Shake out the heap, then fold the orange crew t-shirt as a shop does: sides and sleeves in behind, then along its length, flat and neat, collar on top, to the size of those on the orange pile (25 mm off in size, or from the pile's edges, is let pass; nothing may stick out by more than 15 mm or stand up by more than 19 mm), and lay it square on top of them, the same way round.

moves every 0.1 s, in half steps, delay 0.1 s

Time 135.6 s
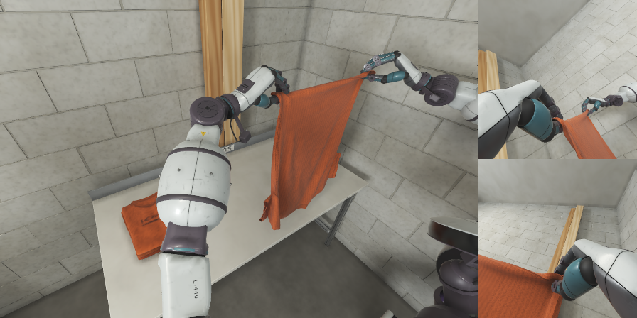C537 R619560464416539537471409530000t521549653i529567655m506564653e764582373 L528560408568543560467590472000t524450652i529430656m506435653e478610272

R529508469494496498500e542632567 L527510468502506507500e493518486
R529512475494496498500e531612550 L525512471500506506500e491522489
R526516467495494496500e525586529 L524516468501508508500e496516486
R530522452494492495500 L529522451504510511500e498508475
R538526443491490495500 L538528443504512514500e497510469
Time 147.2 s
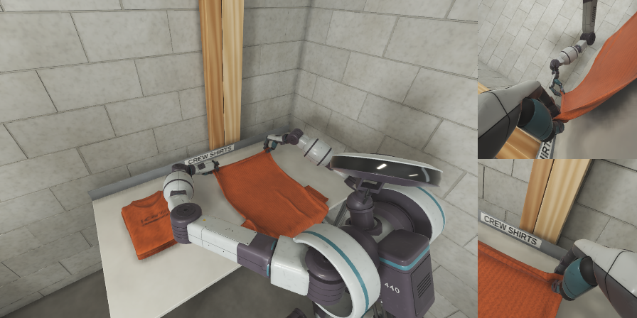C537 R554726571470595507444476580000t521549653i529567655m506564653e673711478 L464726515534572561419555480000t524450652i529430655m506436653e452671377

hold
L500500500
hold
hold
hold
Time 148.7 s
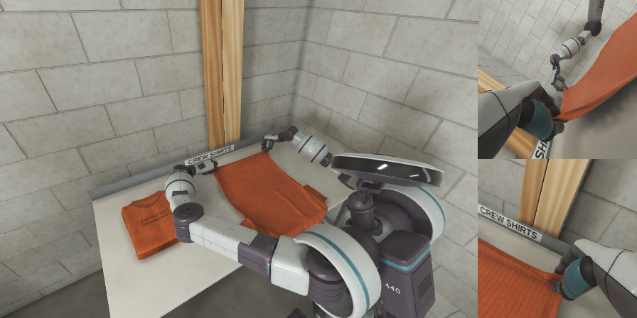C537 R551731576478598498444489582000t521549653i529567655m506564653e663708482 L462731519528574561423555468000t524450652i529430655m506436653e453672380

R486522520489504485500 L490522518493484496500
R486524517488504487500 L491522516493484496500
R487524518488504487500 L491520516493484496500
R489522517489504488500 L493518515494484495500
R490520512492502488500 L492514512495486496500
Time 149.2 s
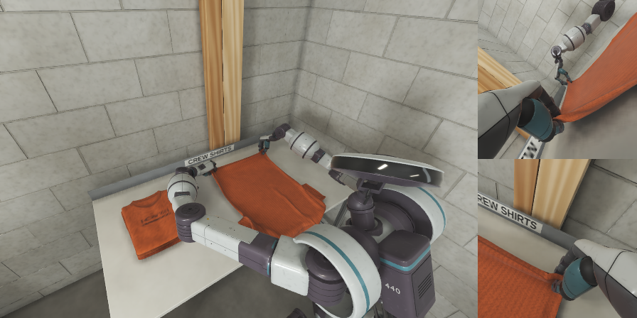C537 R548737580489598486446506584000t521549653i529567655m506564653e649702486 L459737524523578559431555453000t524450652i529430655m506436653e454674381

R492516509493502489500 L495512506497490497500
R494508508494502492500 L498508506497492497500
R497506503
hold
hold
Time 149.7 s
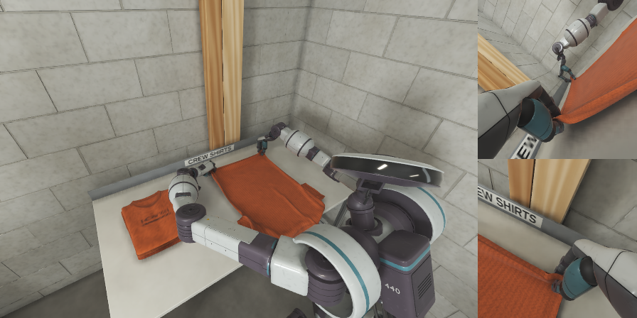C537 R547740582495598481448514584000t521550653i529567655m506564653e641698488 L458739526521579558436556447000t524450652i529430655m506436653e455675381

hold
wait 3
Ri500484493 Lm500504498
Rt502514495i500491496m500500499 Lt499488495i500512495m500499499
Rt500497499i500504499m500510501 Lt498504499i501498498m500489501
Rt500485500i500515500m500512500 Lt497515501i501489499m500484501
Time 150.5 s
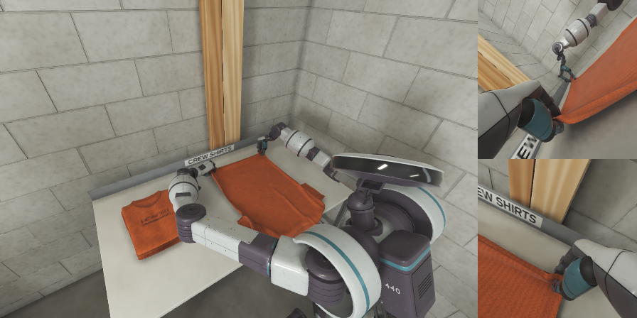C537 R547740582495598481448514584000t522550653i530567655m506564653e641699488 L458739526520579558436556447000t524450652i529430655m506435653e455675381

Rt500483501i500514500m500515501 Lt497517502i500487500m500485502
Rt500487501i500511501 Lm500492501
Rt500495501i500503501 Li500497500
Rt500499500 Lt500501500
Ri500499500
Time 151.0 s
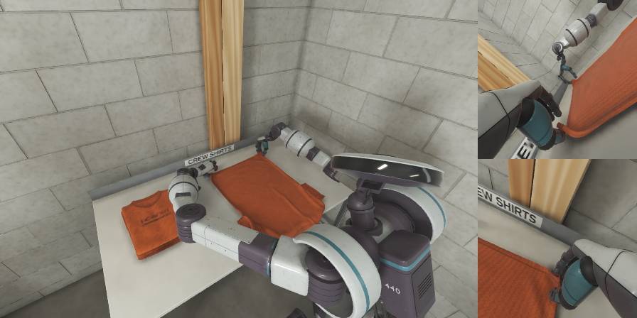C537 R547740582495598481448514584029t522533653i530583655m505582654e641698488 L458739526520579558436555447029t521467653i530417654m506417655e455675381

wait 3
R500494503502500501500 L492500494
R501488508503500503500t500499500i500501499m500501500 L485500490t500501500i500499500m500499500
R504480511506500502500 L477496483
R505474512506500502500t500498500i500502500m500502500 L477492481t500502500i500498500m500499500
R511470512506500502500 L477488478
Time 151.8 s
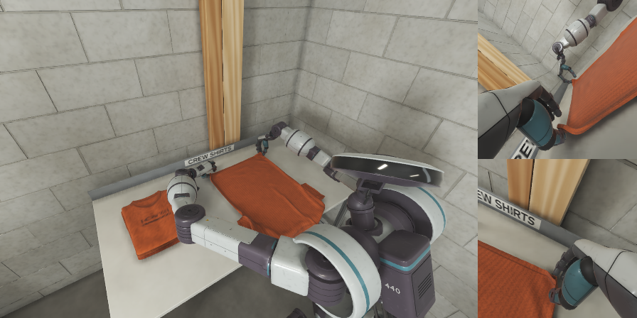C537 R547738583494598483447511584029t522533653i530583654m505583654e641698488 L455739524520579558436555447030t521467653i530417654m506417655e454675380

R514464512506500505500t500498500i500502500m500502500 L480486478m500498500
R521462510507496504500 L480478478t500501500i500499500
R522458508510490503500t500498500i500502500m500502500 L485468477t500501500i500499500
R529454506512488502500 L491454477t500502500i500498500m500498500
R533452504510488503500t500498500i500502500m500502500 L492446475m500499500
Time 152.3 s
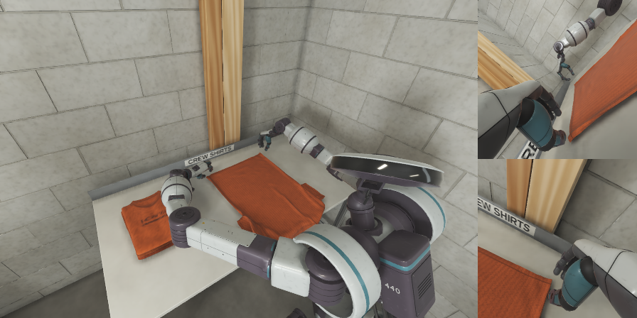C537 R551728586492599490444504583034t521531653i530585654m505586655e647696489 L450734518520579558436556447034t521469653i530415654m506415655e450672374

R534454503509490502500e541486504 L497440476t501502500i500498500m500498500
R536458504509490502500t500498500i500502500 L498440477
R529462503506492502500m500501500 L503450481t500502500i500498500
R523474501503494503500 L503462487e490468484
R513484500 L501478493t500501500e494478495
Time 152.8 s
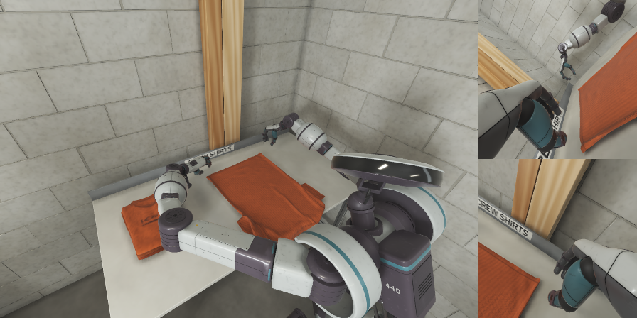C537 R560717587490600498437496578039t521528653i530588654m505588655e657694489 L449720512520579558436555447039t521471653i530412654m506412655e445663365

Le498492496
R499500502500500500500
hold
R500500497 L501498498i500501500
R511494483501494498500 L507492485497502500500
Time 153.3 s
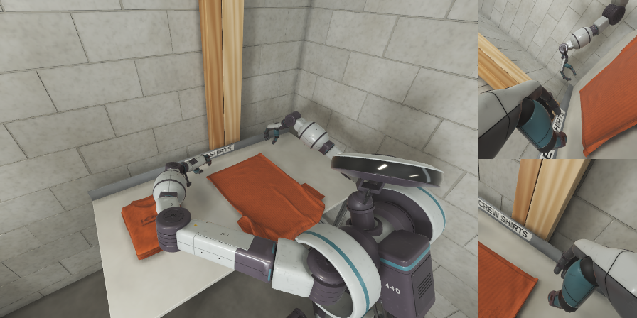C537 R561715587490599498436495577040t521528653i530588654m505588655e658694489 L449717511520579558436556447040t521472653i530412654m506412655e444660364

R526488470501488498500t500501500i500499500m500499500 L513486469492504501500t500499500
R540482453501480498500 L521476450487506502500
R550480441501476496500 L527474437485508503500i500501500m500501500
R555478432501472496500t500502500i500499500m500499500 L531472429485510503500t500497500
R559480427501470496500t500506499i500497499m500498499 L534474426482512503500t500499500m500501500
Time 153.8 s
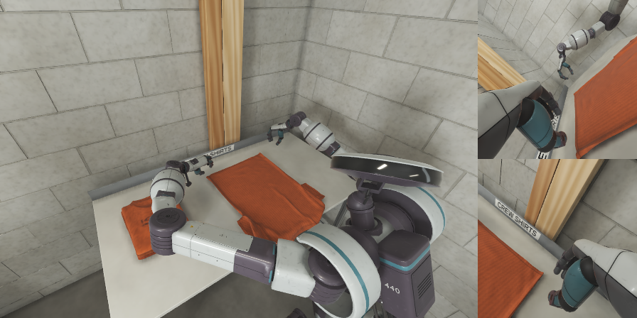C537 R568712578492600499427495568038t521529653i530587654m505587655e669695487 L453713502521583551433550445038t521471653i530413654m506412655e441653357

R559484427500468497500t500499500i500501500m500499500e578494482 L538478425480512502500t500498500m500501500
R559486427498468496500t500502500i500499500m500499500 L539480426480510502500t499500500m500501500
R559488424498468496500t500498501i500501501 L542484426480510502500t500498500
R558490423500470494500t500500501e542496488 L542486426479512503500t500495499i500503499m500502499e500448463
R558492423500470494500t500504500i500497500m500498500e568488476 L542488426479512503500t501500500i500502500m500501500e500450466
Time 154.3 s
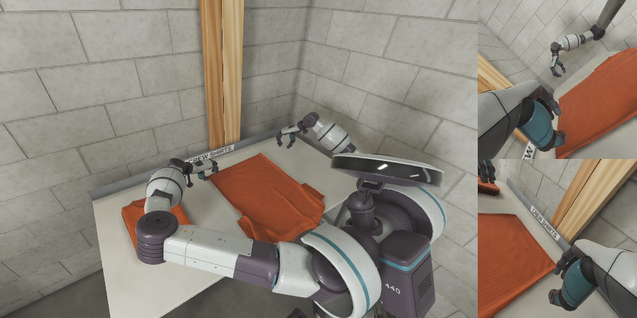C537 R583707559495600500411496545034t521531653i530586654m505586654e689694481 L462708482522591536427540444035t521469653i530413654m506414655e439641343

R555496423498468496500t500501500i500499500m501500500e572480474 L544490427480512502500t500498500i500501500m500501500e502458467
R558498423498468496500i500498500m500499500 L547496427480510502500t500502501i500498501
R553498422498468496500 L548496428480510504500t500501500i500499500
R552502423500470497500 L549498426483508504500i500501500
R552504423498472499500 L549500426488506505500e499496449
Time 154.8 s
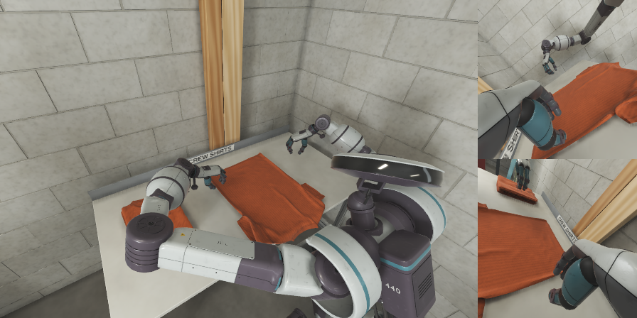C537 R597706538500600501402499519032t521532653i530584655m506584654e707691473 L474706462521596519421528446033t521468653i530414654m506415654e439630334

R552506421497472497500 L552504426489504507500e498504443
R552508421497472497500 L554508428491504508500e497516442
R552512423498472499500 L555510429494502508500
R552518423497472500500 L555516429494502508500e501512446
R552524421496472499500e565450458 L558518429494502508500e501518449
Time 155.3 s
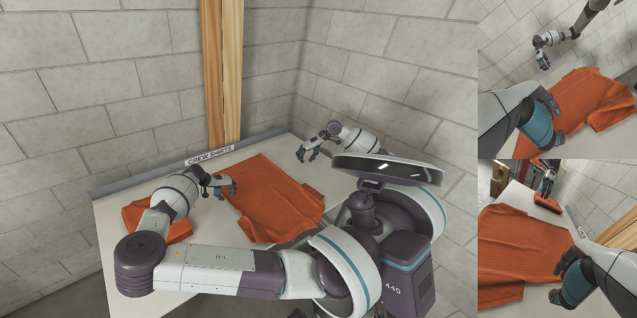C537 R610707518500600502400500494032t521532653i530584655m505584654e724684463 L487707442515598511418518446032t521468653i530416654m506415654e438631319

R552524423497472497500 L561522431494502508500e502518454
R551524425498472499500 L561524431494502508500e502522460
R550532422497472500500 L562530430492502506500e503522466
R549532426497474500500 L561530434494502508500
R547532429498474499500e530354468 L560530438495502506500
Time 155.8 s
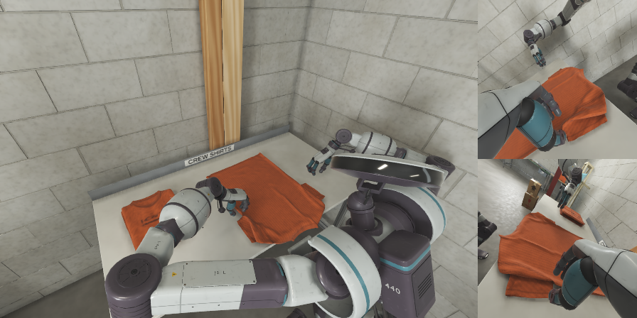C537 R622714497500600501405501470032t521532653i530584655m505584654e741664450 L502713423507600505416509447032t521468653i530416654m506415654e438636306

R544532433498476499500e516380472 L559532440495502506500e502522479
R542532438497478500500e509410474 L555532444495502506500e500526482
R534528448497480500500 L547528454495500506500
R526522460498484499500 L537520466496500505500
R518514476 L522512480
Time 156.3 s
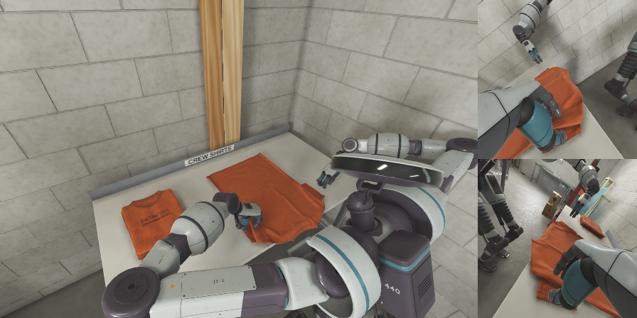C537 R632721480500600501413501451032t521532653i530584655m505584654e745635443 L516721408501600501415501447032t521468653i530416654m506415654e439640301

hold
hold
hold
hold
B507500500
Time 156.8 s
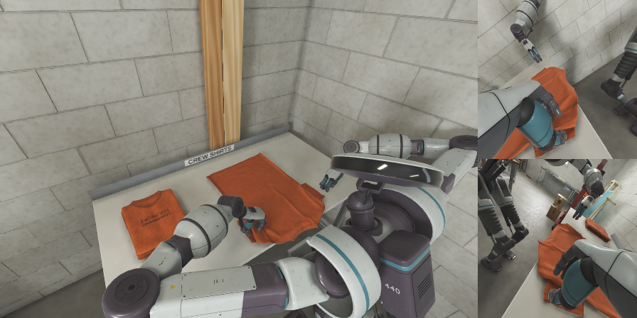C537 R635723477501600501415501448032t521532653i530584655m505584654e746632442 L518723405500600500415500447032t521468653i530416654m506415654e439640300

B521500501
R497502503 B535500502
B540500503
B533500502
B517500501
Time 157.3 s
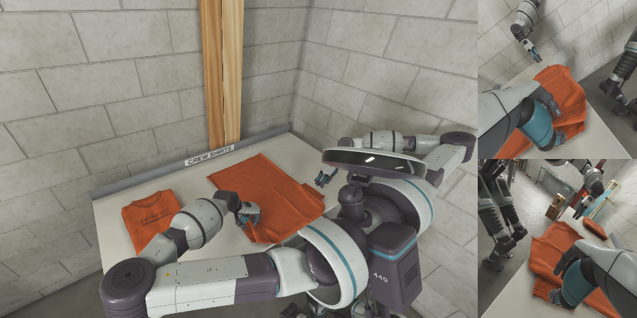C537 R628723487501600501415501447032t521532653i530584655m505584654e739632452 L512723414500600500415500447032t521468653i530416654m506415654e433640309

hold
hold
R504496493
hold
hold
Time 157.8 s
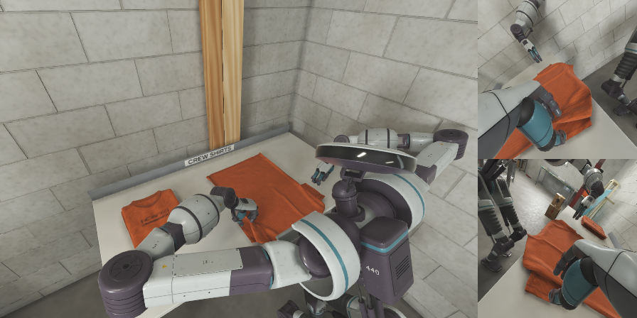C537 R626723490501600501415501447032t521532653i530584655m505584654e737632456 L510722417500600500415500447032t521468653i530416654m506415654e431640313

hold
hold
hold
hold
hold
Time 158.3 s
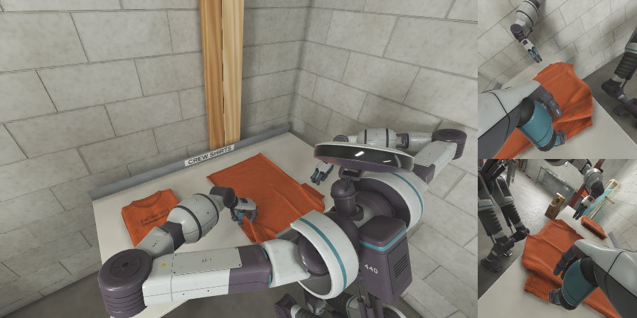C537 R625723491501600501415501447032t521532653i530584655m505584654e736632456 L510723418500600500415500447032t521468653i530416654m506415654e431640313

hold
hold
hold
hold
hold
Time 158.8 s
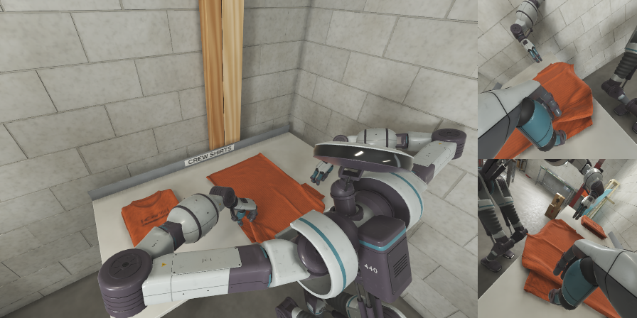C537 R625723491501600500415501447032t521532653i530584655m505584654e736632456 L510723418500600500415500447032t521468653i530416654m506415654e431640313

R503512503 L497512503
R507526501 L493526505
R510538501 L492540506
R512542502 L494544508
R509544502 L494546508
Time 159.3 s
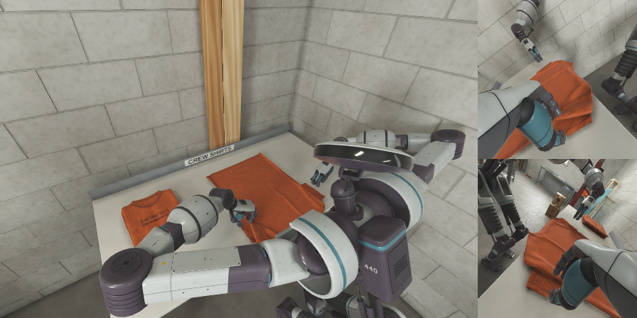C537 R626728491501600500415501447032t521532653i530584655m505584654e736633457 L508727419500600500415500447032t521468653i530416654m506415654e430642315

R507544504499500502500 L495546506
R504540501 L496542505
R501534498 L500536503e498522509
R498530499 L503530503e498522509
R497528497 L505528504
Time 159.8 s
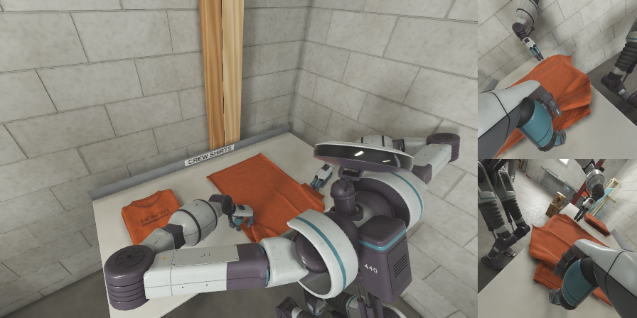C537 R628739491500600500415500447032t521532653i530584655m505584654e736639458 L508739420500600500415500447032t521468653i530416654m506415654e429646319

R494522498 L506522505
R494520498 L507518504
R494512498 L507510504
R495508496 L506508502
Ri500501500 L503504503
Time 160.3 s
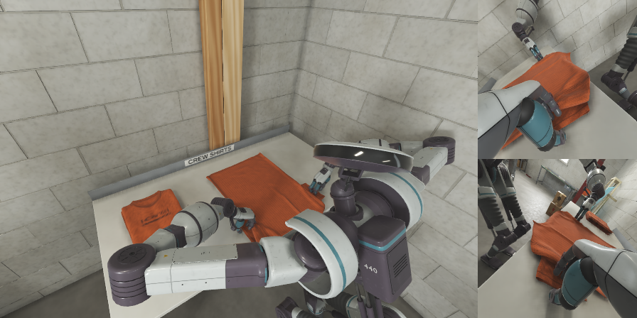C537 R627744491500600500415500447032t521532653i530583655m505584654e736644460 L509744421500600500415500447032t521468653i530416654m506415654e429648322

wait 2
Ri500503501 L500502500
Rm501501501
Li500499501
R500506500i500503500 L500504500
R500508500 L500508500
R501510498m500501500 L500510500
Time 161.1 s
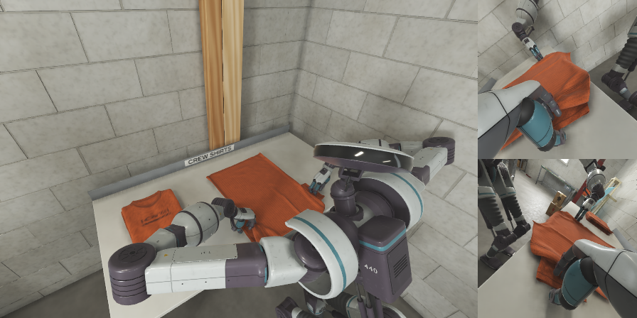C537 R626744490500600500415500447032t521532653i530583654m506584655e736644460 L510744421500600500415500447032t521468653i530416655m506415654e429648323

Ri500503501
hold
Lm499500500
Rm499501500 Li500497500
Rt500503500i500499501m499497500 Lt500497500i500501500m500503500
Rt501503499i500499500m500499500 Li500502500m500501500
Rt501508498i500496499m500498499 Lt501491498i500506499m500502499
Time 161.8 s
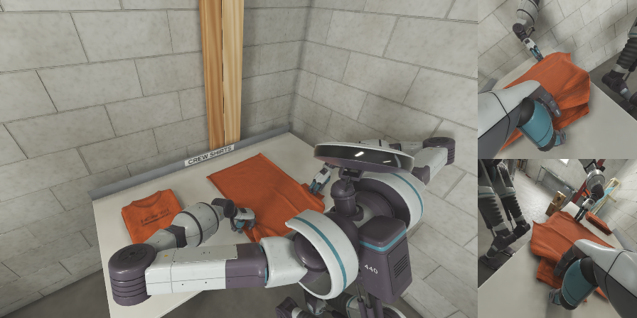C537 R626744490499600500415499447031t521532653i530583654m506584654e736644460 L510745421501600501415501447031t521468653i530417654m505416654e429649323

Rt501513497i500493498m500497499 Lt501485497i500511498m500504499
Rt500498501i500501501m500500501 Li500509498
Rt499495501i500503501m500501501 Lt500496499i500503500
Rt500499500i500500501m500499500 Lt499504501i500499501m500500501
Rt500498501i500503501m500500501 Lt499506502i500497501
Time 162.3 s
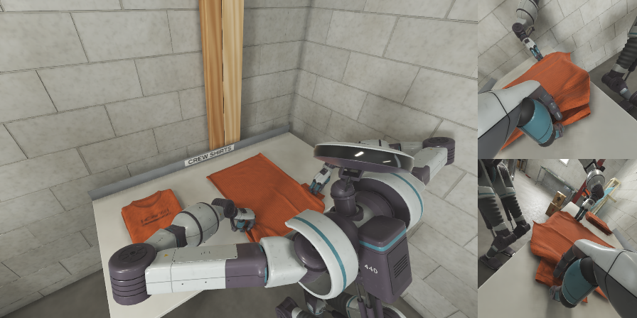C537 R626744490500600500415499447022t522537652i529579653m506581654e736644460 L510745421500600500415501447009t522454650i530427652m506422653e429649323

Rt500501501i500500501m500498501 Lt500501501i500500501m500501501
Rm500500501 Lt500497499i500501500m500502500
Rt501509498i500496499m500497499 Lt500497499
Rt501515496i500492498m500495498 Lt500500501
Rt501517495i500489497m500494498 Lt500497500i500502500m500501500
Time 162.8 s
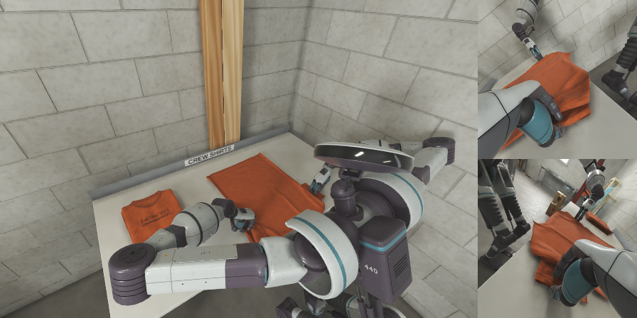C537 R626744490500600500415499447014t522542652i529576653m506578654e736644460 L510745421500600500415500447009t522455651i530428653m506423653e429649323

Rt501512496 Lt501491497i500505499m500503499
Rt501511496i500492498m500495499 Lt502484494i500510497m500506498
Rt502511496i500492498 Lt502485495i500510497m500506499
Rt502511496i500491497m500496499
Rt502512496i500490497m501497500 Lt502487496i500510497m500503500
